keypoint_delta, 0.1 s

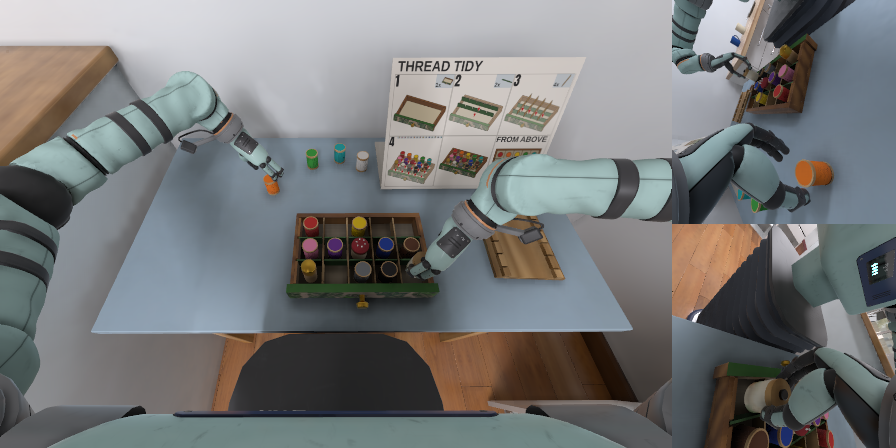R 165 433 175, -12 97 22, -70 8 -71, 32, tips 13 16 105, 18 61 106, 3 60 105. L -175 450 421, 5 97 25, -88 -8 47, 48, tips 12 -9 105, 18 -69 105, 3 -69 105. Base. Head 0 52. Camera 531, 0 86 51, 100 0 0

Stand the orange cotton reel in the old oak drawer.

R500500500490501490510499511t500509498i500493499m500497499 L500500500497500503504501499t500500500i500500500m500500500 B500500500
